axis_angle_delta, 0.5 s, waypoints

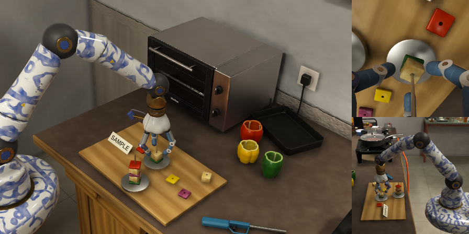R 528 -144 78, 1 -1 -100, 100 -6 1, 49, tips 0 -31 146, 29 16 146, -29 16 146. Camera -310 -1024 1058, 59 57 -57, 71 -70 5

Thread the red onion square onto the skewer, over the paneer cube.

position: -0.6 -4.3 7.0; rotation: 0.01 0.01 -1.00 19.2; gripper: 5.2; thumb: 0.0 -0.2 0.1; index: 0.1 0.1 0.0; middle: -0.2 0.1 0.0
